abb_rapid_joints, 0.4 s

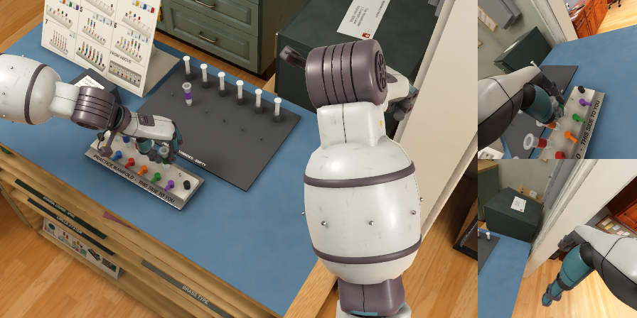R joints 114 31 -47 91 57 -109 42, 792 -155 493, 0 0 -100, 100 0 0, 119, tips 21 -14 152, 30 130 154, 6 130 155. L joints 122 75 -111 125 58 -44 41, 632 292 84, 6 -1 -100, -92 38 -6, 5, tips 22 -44 153, 35 -70 155, 9 -69 154. Torso joints 473. Base. Camera 285 -440 1189, 36 44 -82, 76 -65 -2
T_ROB_R: MoveAbsJ [113.7,31.1,-46.6,91.2,57.1,-109.3,41.9], vmax, fine, tool0;
T_ROB_R: g_MoveTo 119.0;
T_ROB_R: Set_thumb [21.3,-13.6,151.9];
T_ROB_R: Set_index [30.0,129.6,153.6];
T_ROB_R: Set_middle [5.7,130.3,154.5];
T_ROB_L: MoveAbsJ [121.9,75.2,-111.2,125.0,58.1,-44.2,40.5], vmax, fine, tool0;
T_ROB_L: g_MoveTo 5.5;
T_ROB_L: Set_thumb [21.8,-43.5,153.1];
T_ROB_L: Set_index [34.8,-69.7,155.1];
T_ROB_L: Set_middle [8.6,-69.2,154.4];
Set_torso [472.7];
Set_base [0.0,0.0,0.0];

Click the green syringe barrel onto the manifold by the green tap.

T_ROB_R: MoveAbsJ [113.6,31.2,-46.6,91.2,57.0,-109.3,41.9], vmax, fine, tool0;
T_ROB_R: Set_thumb [21.2,-13.5,151.9];
T_ROB_R: Set_index [30.0,129.5,153.6];
T_ROB_R: Set_middle [5.7,130.2,154.5];
T_ROB_L: MoveAbsJ [121.9,75.2,-111.2,125.0,58.1,-44.2,40.6], vmax, fine, tool0;
T_ROB_L: g_MoveTo 19.0;
T_ROB_L: Set_thumb [21.6,-35.0,153.1];
T_ROB_L: Set_index [35.0,-79.2,154.8];
T_ROB_L: Set_middle [8.2,-79.4,154.6];
Set_base [0.1,0.0,0.0];
